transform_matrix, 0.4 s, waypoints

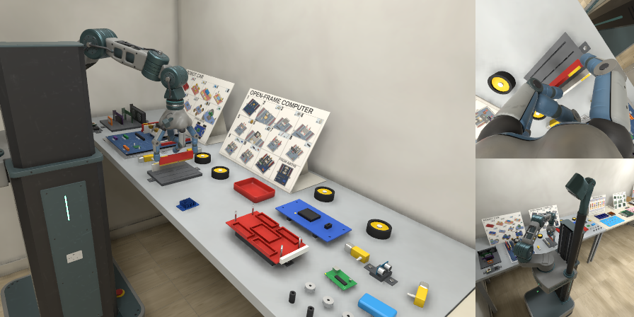R -212 -374 90, -1 0 -100, 100 0 -1, 0, tips 0 8 145, 73 0 160, 0 -22 99, -73 0 161. Base. Camera -1248 165 558, 73 -57 -39, -60 -80 5
matrix: -0.001 1.000 -0.008 -0.212 1.000 0.001 -0.004 -0.374 -0.004 -0.008 -1.000 0.090; gripper: 0.000; thumb: 0.000 0.008 0.145; index: 0.073 0.000 0.160; middle: 0.000 -0.022 0.099; ring: -0.073 0.000 0.161
base: 0.000 0.000 0.000

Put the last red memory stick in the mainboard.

matrix: 0.009 1.000 0.002 -0.137 1.000 -0.009 0.000 -0.413 0.000 0.002 -1.000 0.098; thumb: 0.000 0.010 0.144; index: 0.054 0.000 0.161; middle: 0.000 -0.024 0.099; ring: -0.054 0.000 0.162
base: 0.000 0.000 -0.001
